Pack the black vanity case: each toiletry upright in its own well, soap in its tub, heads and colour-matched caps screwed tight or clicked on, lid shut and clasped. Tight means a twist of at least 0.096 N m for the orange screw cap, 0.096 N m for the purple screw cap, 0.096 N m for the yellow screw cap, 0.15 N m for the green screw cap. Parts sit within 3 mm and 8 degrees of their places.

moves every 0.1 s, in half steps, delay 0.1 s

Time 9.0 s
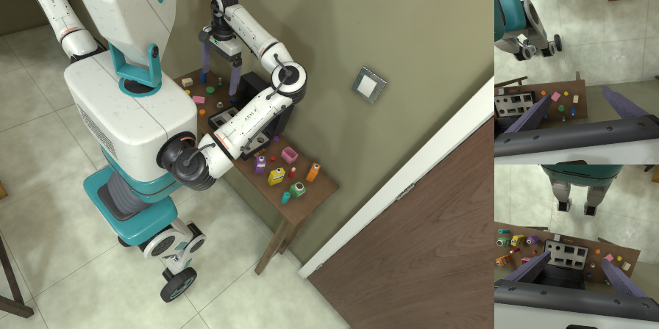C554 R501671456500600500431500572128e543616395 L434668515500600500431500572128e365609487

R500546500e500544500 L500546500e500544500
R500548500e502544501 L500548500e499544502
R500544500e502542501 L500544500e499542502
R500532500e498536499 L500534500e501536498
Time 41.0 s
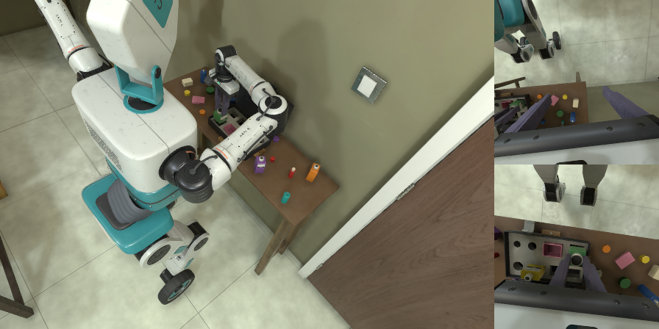C554 R506723473500600500435500576030e542653408 L434682515500600500431500572128e365623487

hold
R500502500
R500506500
R501510498
R501512498
R500512500
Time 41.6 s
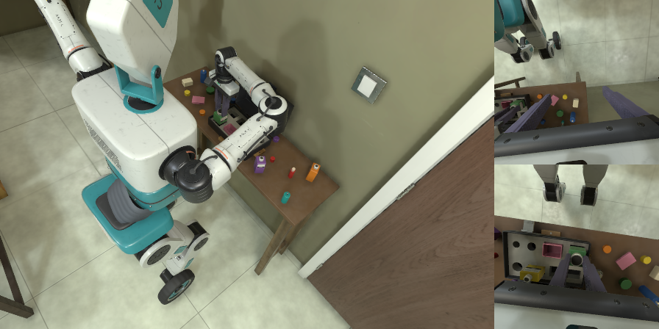C554 R506725473500600500435500576030e542654408 L434682515500600500431500572128e365623487

R498510499
R498510499
R500512500
R500512500
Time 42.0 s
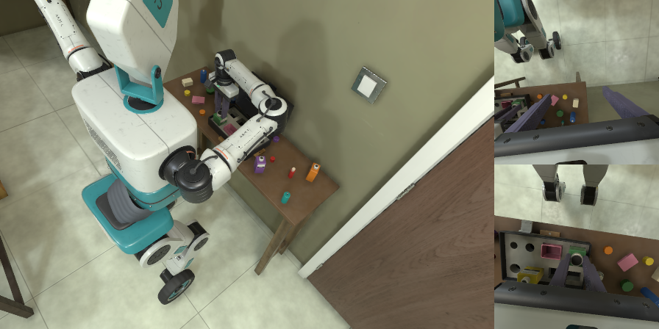C554 R506727473500600500435500576030e542655408 L434682515500600500431500572128e365623487

R500512500
R500510500
R500510500
R500512500
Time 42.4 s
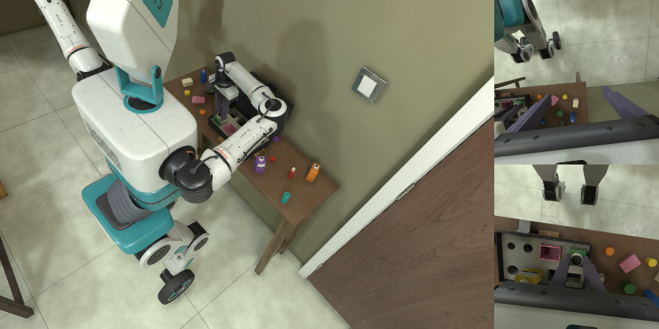C554 R506730473500600500435500576030e542656408 L434682515500600500431500572128e365623487

R500512500
R499510502
R499508502
hold
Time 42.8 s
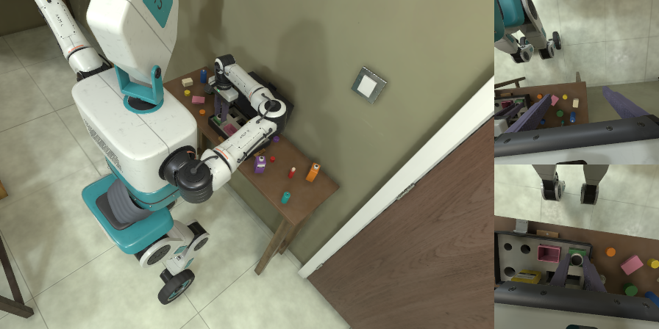C554 R505732473500600500435500576030e542658408 L434682515500600500431500572128e365623487

hold
R501502498502502501511
hold
R500502500499500502500
